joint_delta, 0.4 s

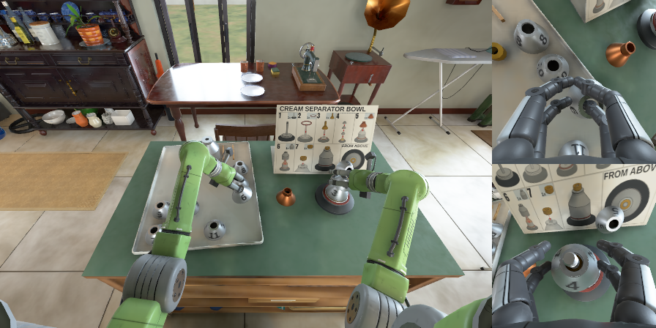R joints 31 -25 85 50 57 -90 90, 595 -359 124, 70 16 -70, 4 -98 -18, 69, tips 19 -43 147, 18 43 147, -18 45 147, -18 -45 147. L joints -7 -7 74 44 59 -110 103, 593 31 92, 27 -44 -86, -59 -78 21, 0, tips 18 6 146, 18 -7 146, -18 -10 146, -18 9 145. Torso joints 725. Base. Camera 114 -1 694, 70 0 -72, 0 -100 0

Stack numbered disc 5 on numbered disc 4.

R496495493504490512493499t500499500i500500500m500482498r500518498 Lt500498498i500503499m500502499r500498499 B500500500
